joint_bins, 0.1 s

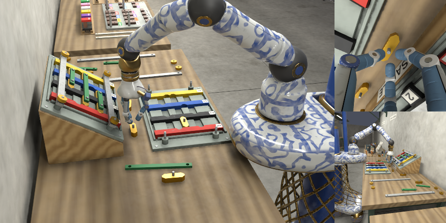R joints -13 50 -46 97 45 54 -52, 526 -155 62, 0 2 -100, 100 0 0, 20, tips 0 -18 147, 16 9 146, -15 9 147. Torso joints 583. Base. Camera 621 1040 784, -15 -85 -51, -98 18 0

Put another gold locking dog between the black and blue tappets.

128 130 129 128 129 125 127 19 128 130 127 125 126 126 131 127 126 128 128 128 128
